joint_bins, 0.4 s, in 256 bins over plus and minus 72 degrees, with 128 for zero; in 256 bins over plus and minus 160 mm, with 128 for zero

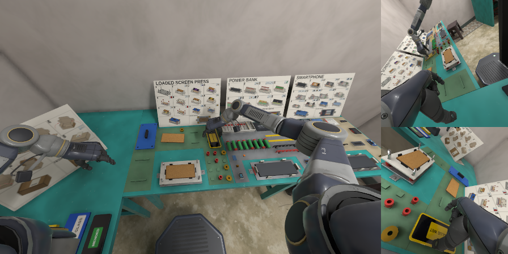R joints 38 75 -101 58 120 -59 -79, 556 -171 58, 2 -2 -100, 9 100 -2, 54, tips 15 0 124, 15 94 125, 6 43 74, -10 40 66, -21 39 59. L joints 90 80 -92 96 116 -80 -78, 364 341 169, 0 -1 -100, -17 99 -1, 51, tips 15 -2 124, 15 -92 126, 6 -44 74, -10 -40 66, -21 -39 59. Torso joints 611. Base. Camera 111 -6 667, 65 -6 -76, -8 -100 0

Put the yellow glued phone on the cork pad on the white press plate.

118 125 134 103 133 110 106 145 128 128 128 128 128 128 128 128 128 128 128 128 128 128 128 128 128 128 128 128 128 128 135 128 128 128 128 128 128 128 128 128 128 128 128 128 128 128 128 128 128 128
